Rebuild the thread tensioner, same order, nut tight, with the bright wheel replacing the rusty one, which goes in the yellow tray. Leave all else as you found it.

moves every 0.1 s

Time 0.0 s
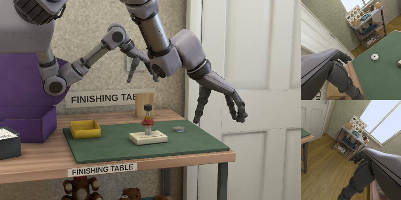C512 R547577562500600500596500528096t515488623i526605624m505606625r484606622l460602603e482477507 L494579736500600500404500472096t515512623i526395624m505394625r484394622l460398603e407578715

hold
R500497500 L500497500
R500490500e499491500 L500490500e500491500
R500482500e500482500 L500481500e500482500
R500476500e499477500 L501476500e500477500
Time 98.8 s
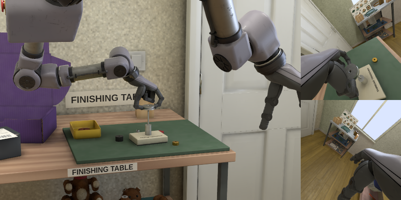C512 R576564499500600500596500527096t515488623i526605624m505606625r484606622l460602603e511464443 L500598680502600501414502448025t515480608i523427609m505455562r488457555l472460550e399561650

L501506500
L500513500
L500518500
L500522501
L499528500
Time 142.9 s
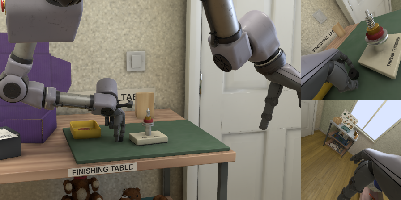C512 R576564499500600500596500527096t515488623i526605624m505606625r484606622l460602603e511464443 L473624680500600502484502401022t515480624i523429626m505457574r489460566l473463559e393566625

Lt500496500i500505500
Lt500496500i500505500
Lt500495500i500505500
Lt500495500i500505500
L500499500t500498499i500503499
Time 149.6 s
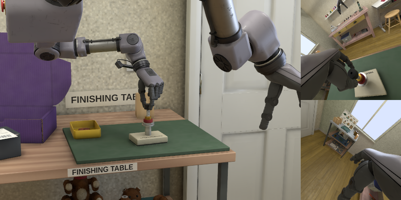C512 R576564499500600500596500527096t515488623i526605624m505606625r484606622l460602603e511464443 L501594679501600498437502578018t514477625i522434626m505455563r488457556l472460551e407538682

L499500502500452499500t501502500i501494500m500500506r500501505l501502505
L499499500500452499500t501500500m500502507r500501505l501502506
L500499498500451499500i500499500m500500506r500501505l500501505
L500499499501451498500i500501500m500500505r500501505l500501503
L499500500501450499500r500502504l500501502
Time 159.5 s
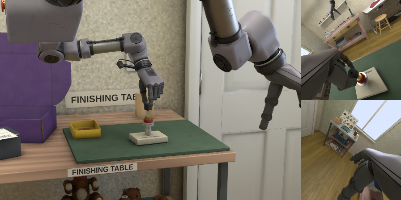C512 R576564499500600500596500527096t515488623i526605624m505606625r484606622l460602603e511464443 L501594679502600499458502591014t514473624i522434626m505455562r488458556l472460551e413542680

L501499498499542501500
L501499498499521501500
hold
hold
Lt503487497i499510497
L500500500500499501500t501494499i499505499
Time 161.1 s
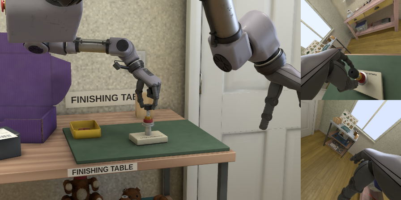C512 R576564499500600500596500527096t515488623i526605624m505606625r484606622l460602603e511464443 L501594679501600499413501549021t514479625i523429626m505456566r488459559l472461553e399533682

L499500498500451498500m500500506r500501505l500501504
L499499499501450499500l500501504
L499499500501446499500m500500503r500500502
L499500500501446500500
L499500500501446500500
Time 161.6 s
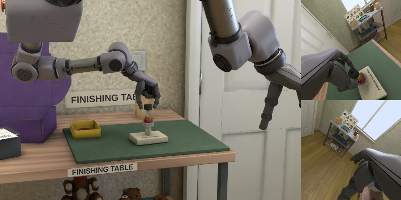C512 R576564499500600500596500527096t515488623i526605624m505606625r484606622l460602603e511464443 L500594679502600501413502451021t515479625i523429626m505456574r489460566l473462559e397558653

L499500499501447501500
L499500498501446501500
L499501497500446501500
L500500497500446501500
L500500498501446502500
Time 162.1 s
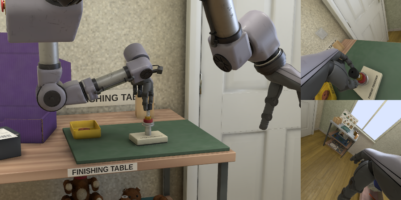C512 R576564499500600500596500527096t515488623i526605624m505606625r484606622l460602603e511464443 L499594679501600502482502402021t515479625i523429626m505456574r489460566l473462559e426573622

L501500498501448502500
L501499498500461501500
L501499499500483501500
hold
hold
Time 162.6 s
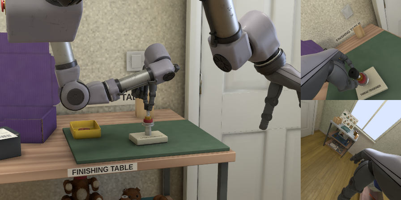C512 R576564499500600500596500527096t515488623i526605624m505606625r484606622l460602603e511464443 L499594678499600502544502410021t515479625i523429626m505456574r489460566l473462559e441572620

hold
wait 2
L500500500500501500500t500497500i500503500
L500500500500502500500t500494500i499505500
L499500500500504500500i499505500
L500500501500507500500t500495500i499505500
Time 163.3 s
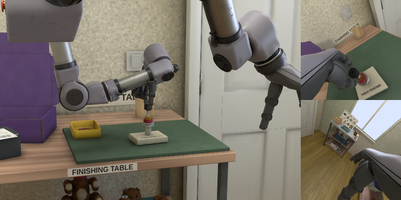C512 R576564499500600500596500527096t515488623i526605624m505606625r484606622l460602603e511464443 L499594678499600502539503408015t515474625i522432626m505456574r489460566l473462559e441572620

L500500501500516500500t500498500i500501500
L500500501500526500500t501496499i500505499
L499500501500538500500t501491497i499509497m500500497r500499498l500500498
L500500502500547500500t501488497i499512496r500500497
L500500502500551499500m500500497r500500497l500500497
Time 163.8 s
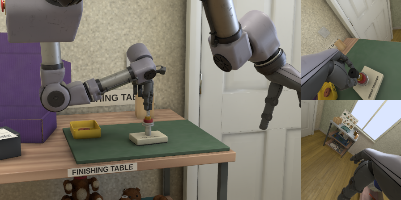C512 R576564499500600500596500527096t515488623i526605624m505606625r484606622l460602603e511464443 L499594679499600503478502402013t514473624i522434625m505456571r489460563l473462557e426573622

L500500502500554499500t501488497m500500497r500500497
L501499501500554499500t502488497i499511497m500500497r500500497l500500498
L501499501500554499500m500500497r500500497l500500498
L501500501499553499500
L501500501499552500500m500500497r500499497l500499498
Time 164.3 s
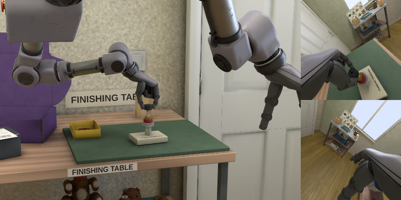C512 R576564499500600500596500527096t515488623i526605624m505606625r484606622l460602603e511464443 L500594679502600502406503465012t514472624i522434625m505456567r489460559l473462554e397558654

L502499500499553500500
L502500500498553500500m500500497r500499498l500499498
L501500501498551500500
L501500501499548500500t504489498m500499498r500499499l500499498
L501500500499549500500
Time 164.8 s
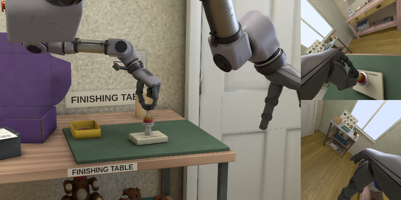C512 R576564499500600500596500527096t515488623i526605624m505606625r484606622l460602603e511464443 L501594679502600500416502554013t514473624i522434626m505456563r488458557l472460552e400533682

L501500499499552500500
L501500498499554500500
L501500497499553501500
L501499498499537501500
L500499499500516502500
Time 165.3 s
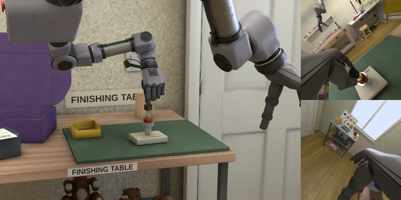C512 R576564499500600500596500527096t515488623i526605624m505606625r484606622l460602603e511464443 L501594678502600497481503598014t515474625i522435625m505455563r488458556l472460551e424548676

hold
L500500499500500501500
hold
Lt501489497i499509497r500499499
Lt501496499i500504499
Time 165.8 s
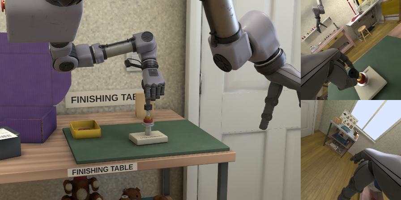C512 R576564499500600500596500527096t515488623i526605624m505606625r484606622l460602603e511464443 L501594678501600497481503598014t514474625i522435625m505455563r488457556l472460551e425549675

L500500500500498501500t501500500i500499500r500501500
L500500500500495500500t501500500r500501501
L500500500500492500500t501500500i500499500
L499500501500483500500t500501500i500499500
L499500501500473500500t500502500i500498500
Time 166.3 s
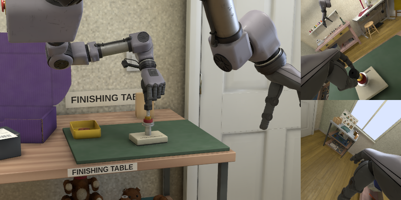C512 R576564499500600500596500527096t515488623i526605624m505606625r484606622l460602603e511464443 L502594678501600498467503595017t515476625i522433626m505455563r488458557l472460551e420546677

L498500502500462500500t500505500i500495500m500501502r500501502l500501502
L499501502500453500500t500503500m500501506r500501505l500501504
L498501502500449500500m500502507r500501505l500501504
L499500500500449499500m500501507r500501506l500501505
L499499498500450498500t501499500m500500505r500501505l500501504
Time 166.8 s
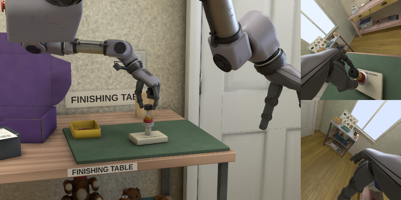C512 R576564499500600500596500527096t515488623i526605624m505606625r484606622l460602603e511464443 L500594680501600499409501540022t514479625i523428626m505457570r489460562l473461556e399533682

L499499498500451498500l500501503
L499499499501450499500m500499502
L500500500501447499500l500500501
L500500500501447499500
L498500500501447500500
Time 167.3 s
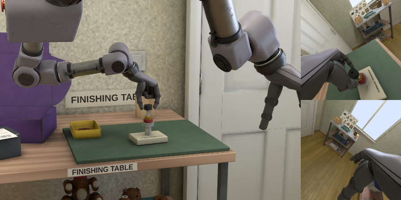C512 R576564499500600500596500527096t515488623i526605624m505606625r484606622l460602603e511464443 L500594679503600501413503451021t515479625i523428626m505456574r489460566l473462559e398559653

L498500499501448501500
L499500498501447501500
L500500497501446501500
L500500497500446501500
L500500498500447501500
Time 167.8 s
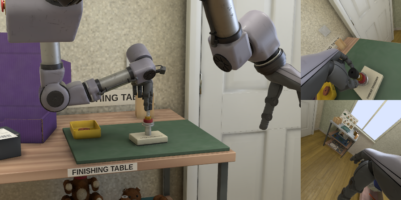C512 R576564499500600500596500527096t515488623i526605624m505606625r484606622l460602603e511464443 L499594679501600502490502400021t515479625i523428626m505456574r489460566l473462559e426573622

L501499498500447502500
L501499498501460502500
L501499499501480501500
hold
hold
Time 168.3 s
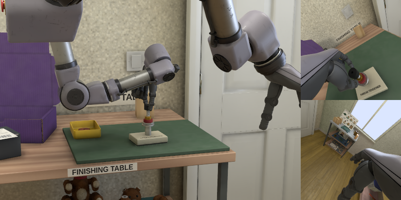C512 R576564499500600500596500527096t515488623i526605624m505606625r484606622l460602603e511464443 L499594678499600503544503410021t515479625i523428626m505456574r489460566l473462559e441572620

hold
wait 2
L500500500500501500500t500497500i500502500
L500500500500502500500t500494500i500505500
L499500500500504500500
L500500500500508500500t500495500i500505500
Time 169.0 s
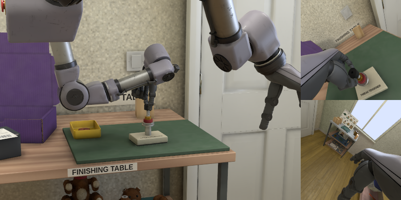C512 R576564499500600500596500527096t515488623i526605624m505606625r484606622l460602603e511464443 L499594678499600502541503409016t515475625i522432626m505456574r489460566l473462559e441572620

L500500501500516500500t500498499i500501499
L500500501500525500500t500494498i500505498m500500499r500500499
L499500501500538500500t500490497i499509497m500500497r500500497l500500497
L499500502500548500500t500488497i499511498
L499499502500552500500m500500497r500500497
